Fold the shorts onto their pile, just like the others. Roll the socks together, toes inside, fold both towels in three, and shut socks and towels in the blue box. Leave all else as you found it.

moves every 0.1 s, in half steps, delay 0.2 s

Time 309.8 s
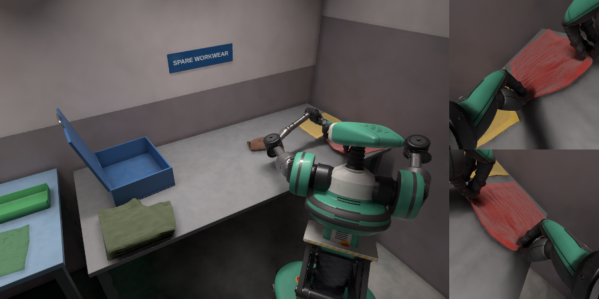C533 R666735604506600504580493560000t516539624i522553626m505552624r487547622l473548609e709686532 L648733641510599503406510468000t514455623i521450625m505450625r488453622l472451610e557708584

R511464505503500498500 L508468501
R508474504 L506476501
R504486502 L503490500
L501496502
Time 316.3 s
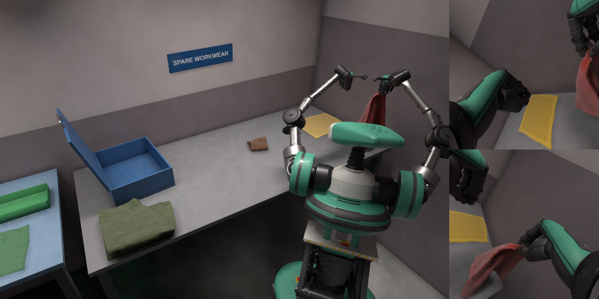C533 R704657623509593537521462590000t516540624i522554627m505552624r487547622l473548609e719666515 L665657640519593532452537421000t514457623i522449626m504450626r488449622l473447610e579670578

hold
hold
hold
hold
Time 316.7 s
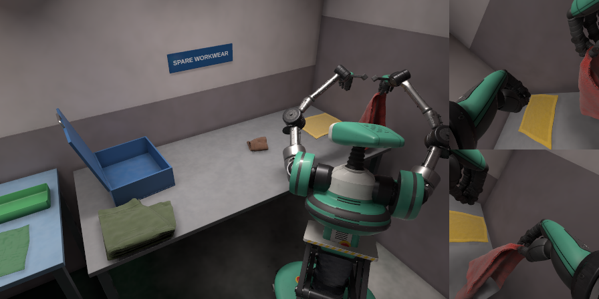C533 R704657623509593537521462590000t516540624i522554627m505552624r487547622l473548609e719666515 L665657640519593532452537421000t514457623i522449626m504450626r488449622l473447610e579670578

hold
hold
hold
hold
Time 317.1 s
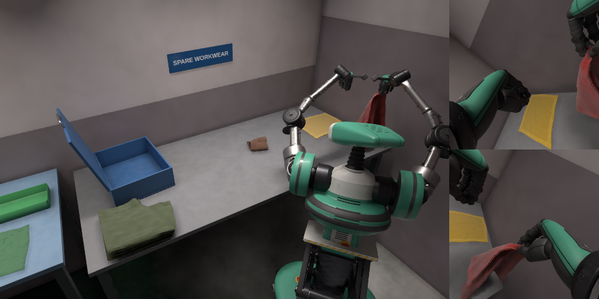C533 R704657623509593537521462590000t516540624i522554627m505552624r487547622l473548609e719666515 L665657640519593532452537421000t514457623i522449626m504450626r488449622l473447610e579670578

hold
hold
hold
hold
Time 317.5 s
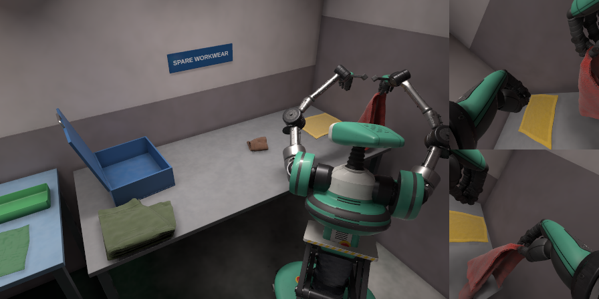C533 R704657623509593537521462590000t516540624i522554627m505552624r487547622l473548609e719666515 L665657640519593532452537421000t514457623i522449626m504450626r488449622l473447610e579670578

hold
hold
hold
hold
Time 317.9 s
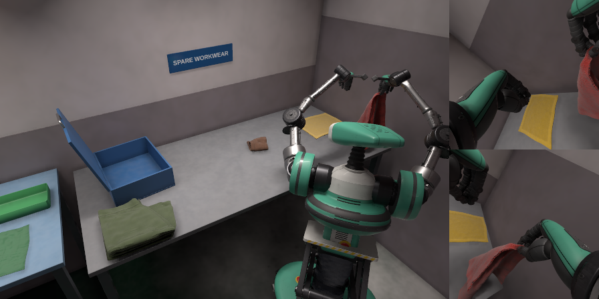C533 R704657623509593537521462590000t516540624i522554627m505552624r487547622l473548609e719666515 L665657640519593532452537421000t514457623i522449626m504450626r488449622l473447610e579670578

hold
hold
hold
hold
